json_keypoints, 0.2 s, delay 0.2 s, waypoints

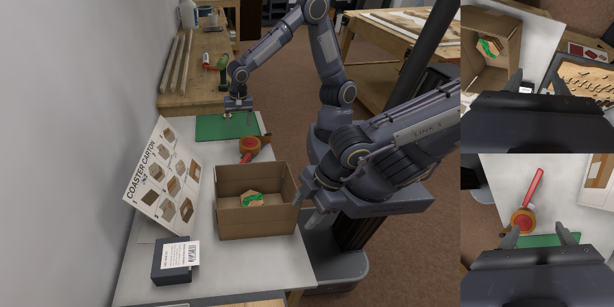R 475 -178 1030, 0 0 -100, 100 1 0, 75. L 356 305 1074, 26 4 -97, -16 99 0, 60. Base. Camera 557 619 1591, -4 -74 -68, -100 8 -3
{"right": {"points": [474.5, -178.3, 1149.6, 426.9, -178.0, 1029.5, 522.3, -177.4, 1029.6]}, "left": {"points": [325.1, 299.9, 1189.6, 349.5, 344.1, 1073.6, 362.5, 265.2, 1073.8]}, "base": [0.0, 0.0, 0.000]}

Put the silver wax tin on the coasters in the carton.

{"right": {"points": [484.2, -308.1, 1117.2, 436.2, -308.5, 997.3, 531.7, -308.9, 997.1]}, "left": {"points": [325.1, 299.8, 1189.7, 349.5, 344.2, 1073.7, 362.5, 265.2, 1073.9]}, "base": [0.3, -0.5, 0.000]}
